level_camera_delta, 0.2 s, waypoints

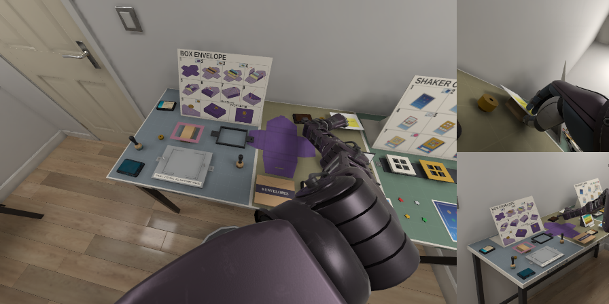R 527 554 517, 65 71 27, 65 -71 27, 9, tips 13 28 105, 18 50 105, 3 50 105, -10 50 102, -23 52 92. Base. Head -29 57. Camera 587, 0 84 54, 100 0 0

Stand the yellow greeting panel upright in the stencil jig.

R500496500500500500492t500505500i500495500m500495500r500494500l500495500 B500500500
